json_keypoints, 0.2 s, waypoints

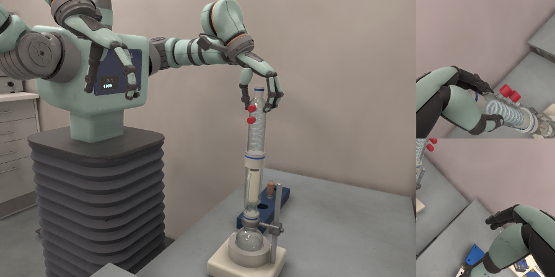R 396 -319 444, 0 0 -100, 100 0 0, 81, tips 13 -10 103, 18 89 104, 3 90 105. L 552 -64 402, 0 0 -100, -100 0 0, 29, tips 13 -18 104, 21 -60 105, 5 -61 104. Base. Camera 774 -661 496, -48 84 -26, 87 50 2
{"right": {"points": [396.0, -319.3, 564.5, 345.5, -319.1, 444.6, 446.1, -319.0, 444.4], "thumb": [12.6, -10.3, 103.3], "index": [17.8, 89.0, 104.3], "middle": [3.4, 89.6, 105.3]}, "left": {"points": [551.5, -63.6, 521.9, 527.3, -63.7, 401.8, 576.7, -63.7, 402.0], "thumb": [12.7, -18.4, 104.1], "index": [20.8, -59.6, 105.1], "middle": [4.7, -61.1, 104.4]}, "base": [0.0, 0.0, 0.000]}

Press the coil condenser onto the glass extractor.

{"right": {"points": [397.9, -319.3, 564.1, 347.3, -319.1, 444.3, 447.9, -319.0, 444.0]}, "left": {"points": [553.3, -63.3, 521.0, 535.8, -63.1, 401.1, 570.3, -63.0, 401.0], "thumb": [15.8, -49.7, 92.3], "index": [18.2, -42.8, 100.2], "middle": [4.5, -45.5, 99.3]}}
